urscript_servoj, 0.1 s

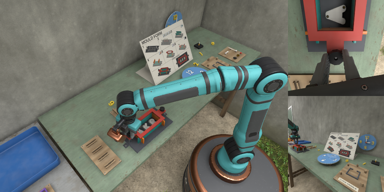R joints -53 6 100 0 74 -51, 453 512 76, 0 0 -100, -97 -24 0, 25. Camera 16 838 910, 50 -48 -72, -68 -73 1
servoj([-0.9183, 0.0981, 1.7469, -0.0019, 1.2977, -0.8968])
rq_move(197)

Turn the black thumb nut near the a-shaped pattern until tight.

servoj([-0.9199, 0.0961, 1.7502, -0.0022, 1.2893, -0.7002])
rq_move(218)
